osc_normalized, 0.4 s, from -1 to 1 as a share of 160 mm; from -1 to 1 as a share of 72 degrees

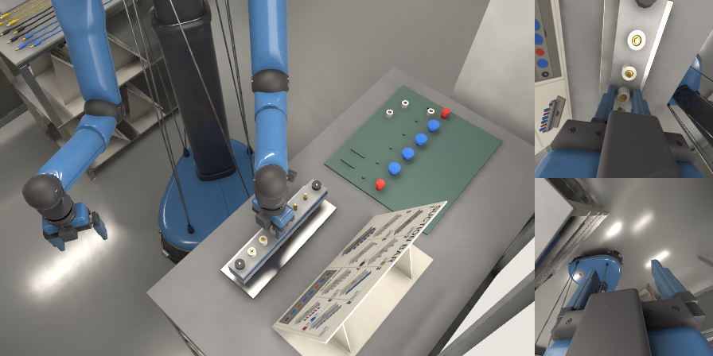R 445 -378 144, 0 0 -100, 0 -100 0, 94. L 537 89 103, 0 0 -100, -85 -53 0, 32. Base. Camera 1078 -38 1207, -53 12 -84, 27 96 -4

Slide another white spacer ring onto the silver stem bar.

[0.000, 0.000, 0.000, 0.000, 0.000, 0.000, -1.00, -0.005, 0.004, 0.059, 0.000, 0.000, 0.000, 0.29, 0.000, 0.000, 0.000]
